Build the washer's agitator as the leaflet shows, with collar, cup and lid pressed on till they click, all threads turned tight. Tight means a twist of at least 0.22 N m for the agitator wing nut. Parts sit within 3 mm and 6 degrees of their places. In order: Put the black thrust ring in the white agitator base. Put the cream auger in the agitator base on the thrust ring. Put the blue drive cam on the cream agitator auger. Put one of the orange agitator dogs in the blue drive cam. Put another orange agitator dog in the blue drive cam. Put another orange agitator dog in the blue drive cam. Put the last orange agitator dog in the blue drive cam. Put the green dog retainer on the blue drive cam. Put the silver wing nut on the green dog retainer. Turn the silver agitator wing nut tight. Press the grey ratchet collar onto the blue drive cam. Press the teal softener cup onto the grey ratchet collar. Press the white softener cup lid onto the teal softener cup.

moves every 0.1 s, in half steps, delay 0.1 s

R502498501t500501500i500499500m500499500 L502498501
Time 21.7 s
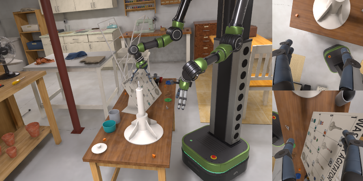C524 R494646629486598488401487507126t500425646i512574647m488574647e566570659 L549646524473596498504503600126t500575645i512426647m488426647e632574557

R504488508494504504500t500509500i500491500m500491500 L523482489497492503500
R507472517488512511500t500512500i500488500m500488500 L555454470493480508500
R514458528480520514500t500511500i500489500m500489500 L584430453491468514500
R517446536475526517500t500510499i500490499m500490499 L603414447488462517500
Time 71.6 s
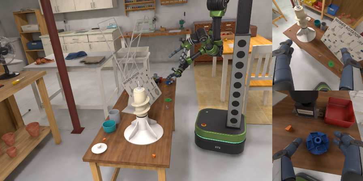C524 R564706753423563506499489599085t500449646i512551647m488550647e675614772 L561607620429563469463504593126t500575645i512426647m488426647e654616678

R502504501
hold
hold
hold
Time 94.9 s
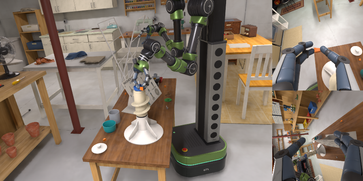C524 R501588732429556457534580550078t500458645i512551647m488554647e580616695 L494606505493569428413530538015t500515646i512480646m488486648e573612576

B513442504
B511450504
B508460502
B506472501
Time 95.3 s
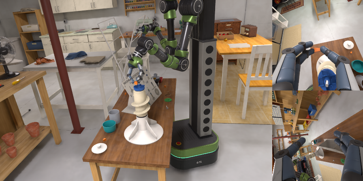C524 R491588753430556456533580550078t500458645i512551647m488554647e570616717 L487606526494569428412531537015t500515646i512480646m488486648e564612599

B503486501
hold
hold
hold
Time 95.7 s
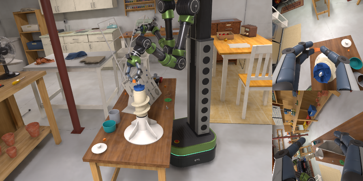C524 R489588757430556456533580551078t500458645i512551647m488554647e567616724 L485606530494569428412530537015t500515646i512480646m488486648e561612606

hold
L499496508500500500500
hold
hold
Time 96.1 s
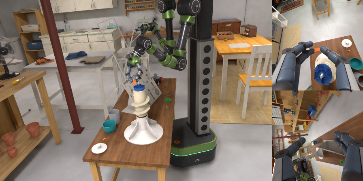C524 R489588756430556456533580551078t500458645i512551647m488554647e567616724 L485607530494569428412530537015t500515646i512480646m488486648e561612605

hold
hold
hold
hold
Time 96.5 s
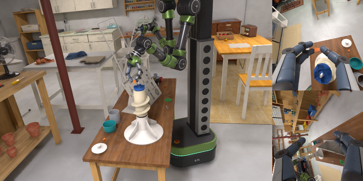C524 R489588756430556456533580551078t500458645i512551647m488554647e567616724 L485607529494569428412530537015t500515646i512480646m488486648e561612605

hold
L515518541496496499500
L529536576492492497500
L532542585492492497500
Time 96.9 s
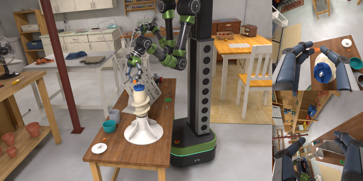C524 R489588756430556456533580551078t500458645i512551647m488554647e567616724 L486608532495569428412531536015t500515646i512480646m488486648e562612606

L527530564494492498500
L515516537496496499500
hold
hold
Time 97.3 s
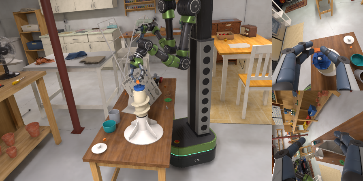C524 R490588757430556456533580551078t500458645i512551647m488554647e567616724 L490612542498566425411533531015t500515646i512480646m488486648e570615614

hold
hold
hold
hold
hold
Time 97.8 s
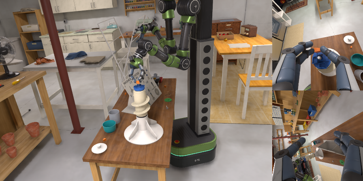C524 R489588756430556456533580551078t500458645i512551647m488554647e567616724 L490613542498566425411533531015t500515646i512480646m488486648e570615615

L503514499501490503500
L503528499501480504500
L503534499501480504500
L502532501
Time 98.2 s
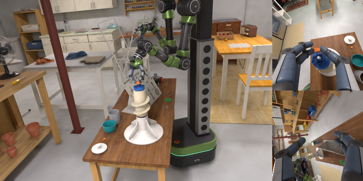C524 R489588756430556456533580551078t500458645i512551647m488554647e567616724 L490614542501566425410532528015t500515646i512480646m488486648e571615615

L504528501
L504522501
L503514499
hold
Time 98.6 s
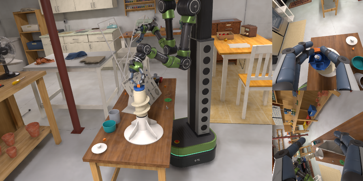C524 R489588756430556456533580551078t500458645i512551647m488554647e567616724 L490619542504566425408531523015t500515646i512480646m488486648e572615616

hold
hold
hold
Lt500504499m500497499
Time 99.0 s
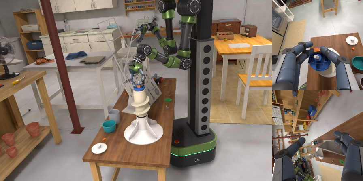C524 R489588756430556456533580551078t500458645i512551647m488554647e567616724 L490620542504566425408531523015t500515646i512480646m488486648e572615616

Lt500503499
Lt500503499
Lt500504500m500496500
Lt500502501m500496500
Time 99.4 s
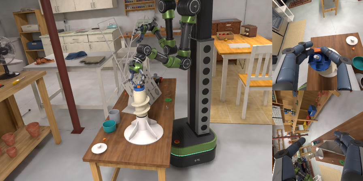C524 R489588756430556456533580551078t500458645i512551647m488554647e567616724 L490620542504566425408531523020t500518645i512480646m488483647e572615616

Lt500501501
Lm500498499
Lt500499500
hold
Lm500499500
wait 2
L502468501
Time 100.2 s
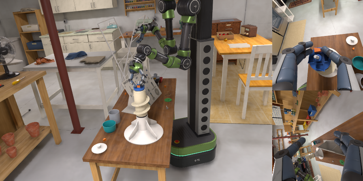C524 R489588756430556456533580551078t500458645i512551647m488554647e567616724 L490620542504566425408531523023t500519645i512480646m488479647e572615616

L501438498500502500500
L493404489501514503500
L486394480501526503500
L486416480499526502500
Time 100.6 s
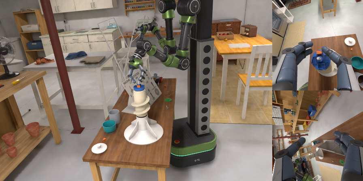C524 R489588756430556456533580551078t500458645i512551647m488554647e567616724 L489611541501567425408531526023t500519645i512480646m488479647e569615614

L492450487
L498478493500508500500
L501492498
hold
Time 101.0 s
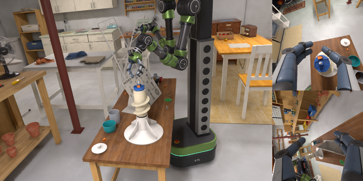C524 R489588756430556456533580551078t500458645i512551647m488554647e567616724 L487603539493566426411530535023t500519645i512480646m488479647e565613610

hold
hold
B500504497
B500511492
B499520486
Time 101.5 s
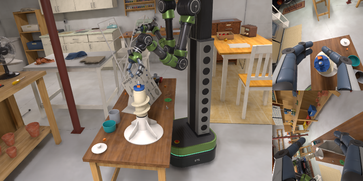C524 R490588757430556457533580550078t500458645i512551647m488554647e567616724 L487603539493567426411530535023t500519645i512480646m488479647e564613610

B499529480
B499537474
B500544469
B500550465
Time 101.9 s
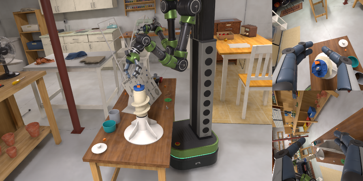C524 R496588752427556460536580548078t500458645i512551647m488554647e572616714 L482602535489567426413530540023t500519645i512480646m488479647e563613601

B500556461
B500561457
B500565454
B500569452
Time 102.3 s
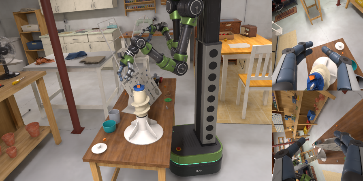C524 R509588739424556469541580544078t500458645i512551647m488554647e580616694 L470603525481567428418530549023t500519645i512480646m488479647e558613582

B500571450
B500572449
B500571450
B501571451
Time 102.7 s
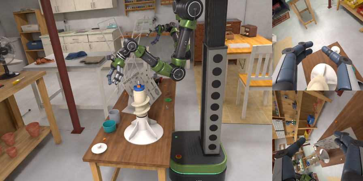C524 R523588722420556480547580538078t500458645i512551647m488554647e586616667 L454603515471567431426530560023t500519645i512480646m488479647e549613559

B501569452
B500566453
B500561456
B500556460
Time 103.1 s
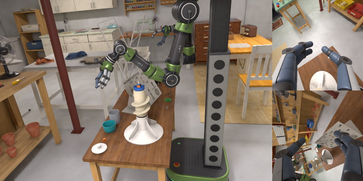C524 R534588702418556492552580531078t500458645i512551647m488554647e589616640 L436603508462567436435530570023t500519645i512480646m488479647e537613538

B500551464
B499544469
B499537474
B499529479
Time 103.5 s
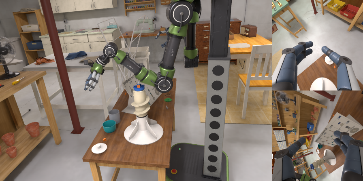C524 R540588687417556501555580526078t500458645i512551647m488554647e589616619 L422603504455567441443530577023t500519645i512480646m488479647e526613524

B500522485
B500513491
hold
hold
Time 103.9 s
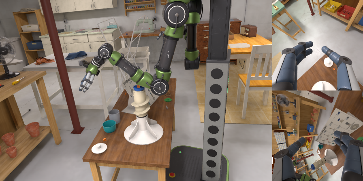C524 R542588680418556505556580523078t500458645i512551647m488554647e588616610 L416603503452567443447530579023t500519645i512480646m488479647e520613518

hold
hold
hold
hold
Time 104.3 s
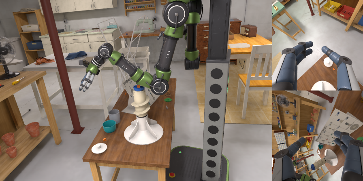C524 R543588681418556504556580523078t500458645i512551647m488554647e588616610 L417603504452567443447530579023t500519645i512480646m488479647e520613518

L509536486500514500500
L519572481500530500500
L526602492500542500500
L526612511500548500500
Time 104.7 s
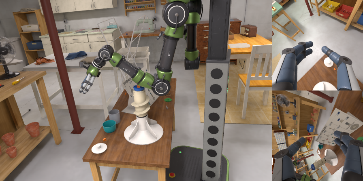C524 R542588681418556504556580523078t500458645i512551647m488554647e588616610 L417607502449567446452530582023t500519645i512480646m488479647e524614517

L523614527500552500500
L520614534500552500500
L519616536502552501500
L519616536502552501500
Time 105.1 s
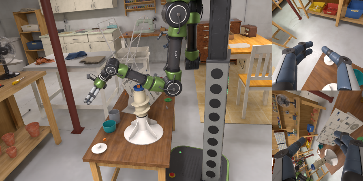C524 R543588681418556504556580523078t500458645i512551647m488554647e588616610 L420625505437567461475531592023t500519645i512480646m488479647e539616516

L519616536502552501500
L517614536500552500500
L517614536500552500500
L517614536500554500500
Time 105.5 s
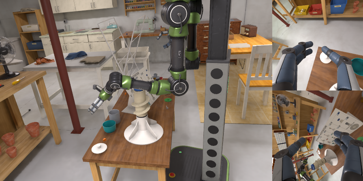C524 R543588681418556504556580523078t500458645i512551647m488554647e588616610 L422643512428567480502530595023t500519645i512480646m488479647e546616517

L517614536502554501500
L515614535502554501500
L515614535502552501500
L515614535502552501500
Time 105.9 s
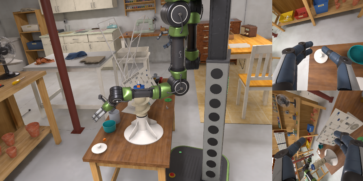C524 R543588681418556504556580523078t500458645i512551647m488554647e588616610 L425661518426567501529530591023t500519645i512480646m488479647e546616517

L515614535501552498500
L516614533501552498500
L514608532501550498500
L513600530500546500500
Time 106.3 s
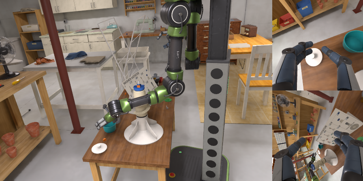C524 R543588681418556504556580523078t500458645i512551647m488554647e588616610 L427679524429567522553530579023t500519645i512480646m488479647e539616515

L511580525500538500500
L509560518500528500500
L507534511501518498500
hold
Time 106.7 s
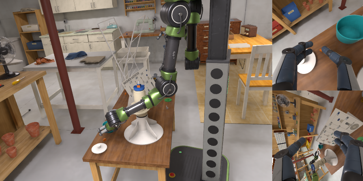C524 R543588681418556504556580523078t500458645i512551647m488554647e588616610 L428694529435567537569530566023t500519645i512480646m488479647e528615513

hold
hold
hold
hold
hold
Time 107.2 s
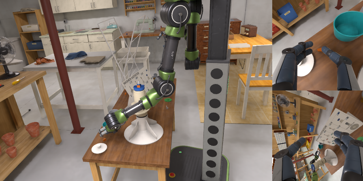C524 R543588681418556504556580523078t500458645i512551647m488554647e588616610 L429696529438567540572529563023t500519645i512480646m488479647e526614513

L502500501
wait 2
L494520506t500502500m500501500
L485540512
L483552513499500502500
L484550509
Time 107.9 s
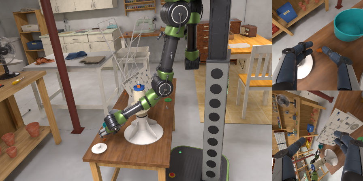C524 R543588681418556504556580523078t500458645i512551647m488554647e588616610 L427699531438567540572529563024t500521645i512480646m488480647e524614512

L492540506
L497528501
L502516501
hold
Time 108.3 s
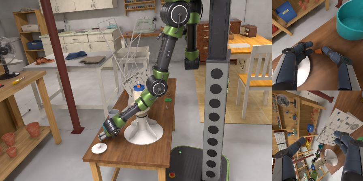C524 R543588681418556504556580523078t500458645i512551647m488554647e588616610 L426706532437567540572530563025t500521645i512480646m488480647e517612511

hold
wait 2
Lt500495500m500503500
hold
Lt500495500m500503501
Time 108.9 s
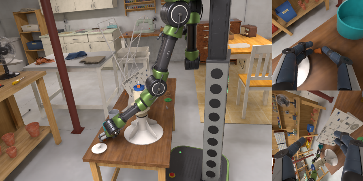C524 R543588681418556504556580523078t500458645i512551647m488554647e588616610 L426707532437567540572530563022t500519646i512480646m488481647e516612511

Lm500503500
Lm500503500
Lm500504500
hold
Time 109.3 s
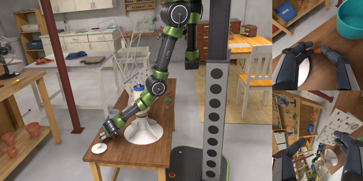C524 R543588681418556504556580523078t500458645i512551647m488554647e588616610 L426707532437567540572530563017t500516646i512480646m488484647e516612511

hold
Lt500499500m500503500
Lm500504500
Lt500498500
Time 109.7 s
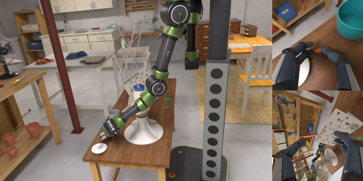C524 R543588681418556504556580523078t500458645i512551647m488554647e588616610 L426706532437567540572530563017t500516646i512480646m488485648e516612511

Lm500505498
Lt500497499m500507498
hold
L500494500
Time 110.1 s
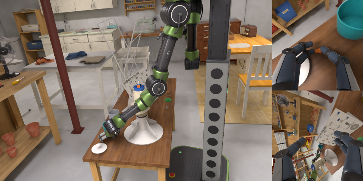C524 R543588681418556504556580523078t500458645i512551647m488554647e588616610 L426706532437567540572530563016t500516646i512480646m488486648e516612511

L503474499
L503446499501500498500
L507410498
L510384497501502496500
